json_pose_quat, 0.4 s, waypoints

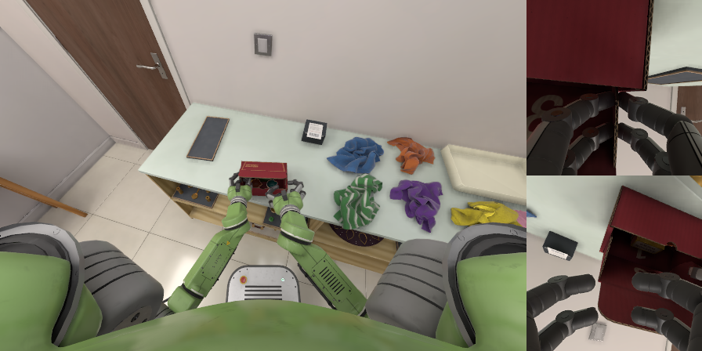R 419 -79 178, 85 0 -53, -18 94 -29, 32, tips 18 -24 131, 18 24 131, -18 24 131, -18 -24 131. L 508 92 109, 93 2 -36, -5 100 -7, 0, tips 19 8 146, 18 -5 146, -18 -6 146, -18 8 146. Base. Head 0 57. Camera 100 0 760, 54 0 -84, 0 -100 0
{"right": {"position": [0.419, -0.079, 0.178], "rotation": [0.478, -0.152, 0.861, -0.082], "gripper": 0.032, "thumb": [0.018, -0.024, 0.131], "index": [0.018, 0.024, 0.131], "middle": [-0.018, 0.024, 0.131], "ring": [-0.018, -0.024, 0.131]}, "left": {"position": [0.508, 0.092, 0.109], "rotation": [0.565, -0.041, 0.824, -0.015], "gripper": 0.000, "thumb": [0.019, 0.008, 0.146], "index": [0.018, -0.005, 0.146], "middle": [-0.018, -0.006, 0.146], "ring": [-0.018, 0.008, 0.146]}, "base": [0.000, 0.000, 0.000], "head": [0.001, 1.001]}

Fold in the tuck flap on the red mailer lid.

{"right": {"position": [0.418, -0.049, 0.196], "rotation": [0.440, -0.384, 0.781, -0.223], "thumb": [0.019, -0.024, 0.131], "ring": [-0.018, -0.023, 0.131]}, "left": {"position": [0.508, 0.093, 0.109], "rotation": [0.566, -0.042, 0.823, -0.015], "thumb": [0.019, -0.005, 0.139], "index": [0.018, 0.012, 0.137], "middle": [-0.018, 0.014, 0.136], "ring": [-0.018, -0.011, 0.136]}, "head": [0.000, 1.001]}
